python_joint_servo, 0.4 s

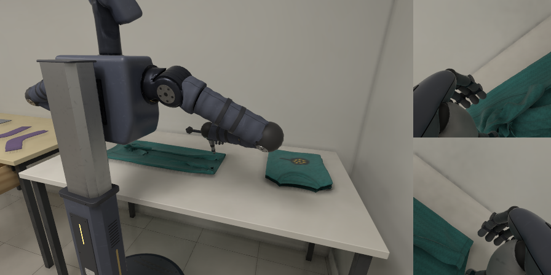R joints 19 65 -58 132 -12 -56 80, 452 -223 97, 37 4 -93, 92 10 38, 51, tips 15 14 124, 21 80 125, 4 80 125, -13 81 121, -28 83 109. L joints 20 75 -77 144 -29 -74 101, 367 262 104, 38 4 -92, -92 -10 -39, 51, tips 15 -14 124, 21 -80 125, 4 -80 125, -13 -81 122, -28 -83 110. Torso joints 742. Base. Camera -563 -610 539, 86 37 -34, 40 -92 1
right.servo_j([0.324, 1.141, -1.019, 2.302, -0.203, -0.978, 1.388])
right.gripper.move(0.051)
right.move_thumb(0.015, 0.014, 0.124)
right.move_index(0.021, 0.080, 0.125)
right.move_middle(0.004, 0.080, 0.125)
right.move_ring(-0.013, 0.081, 0.121)
right.move_little(-0.028, 0.083, 0.109)
left.servo_j([0.350, 1.314, -1.349, 2.509, -0.498, -1.298, 1.757])
left.gripper.move(0.051)
left.move_thumb(0.015, -0.014, 0.124)
left.move_index(0.021, -0.080, 0.125)
left.move_middle(0.004, -0.080, 0.125)
left.move_ring(-0.013, -0.081, 0.122)
left.move_little(-0.028, -0.083, 0.110)
torso.move(0.742)
base.move(0.000, 0.000, 0.000)

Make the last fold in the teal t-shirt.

right.servo_j([0.357, 1.147, -1.024, 2.285, -0.144, -0.942, 1.345])
right.gripper.move(0.052)
right.move_thumb(0.015, 0.013, 0.124)
left.servo_j([0.394, 1.302, -1.326, 2.502, -0.395, -1.265, 1.697])
left.gripper.move(0.052)
left.move_thumb(0.015, -0.013, 0.124)
